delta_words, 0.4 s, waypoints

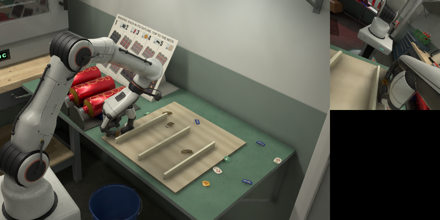R -121 944 1242, -1 100 -1, -89 -1 -46, 7, tips 24 46 153, 25 87 155, 9 61 101, -14 57 90, -30 57 81. Base. Camera 949, 4 55 84, 100 -7 0

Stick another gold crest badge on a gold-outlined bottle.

R left 1 up 8 near 1 tipaway 0 close 5t501504500i500497500m500500493r500501494l500502495
